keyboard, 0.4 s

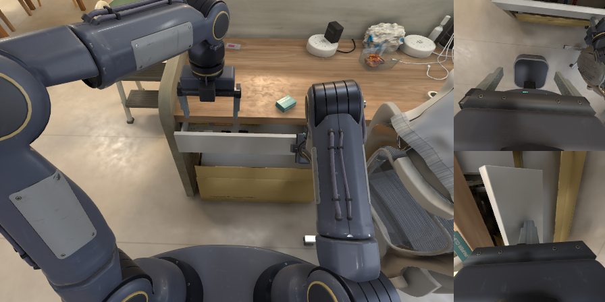R 289 777 553, 1 78 62, -3 62 -78, 0. L -39 414 400, 0 100 0, 100 0 -3, 110. Camera 829, 0 82 57, 100 0 0

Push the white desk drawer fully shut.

R> d2 f4 w60 i18 l1
